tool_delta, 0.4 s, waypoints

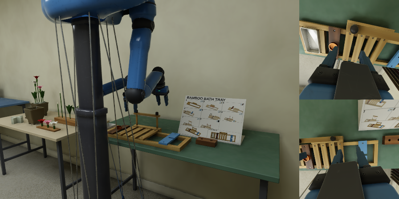R 83 262 1372, 15 94 31, 91 0 -42, 44. L -145 331 1491, 0 100 1, 86 0 -52, 70. Base. Camera 1306, 0 17 99, 100 2 0

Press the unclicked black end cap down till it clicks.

R500500500 L433498492501500500500 B501500499
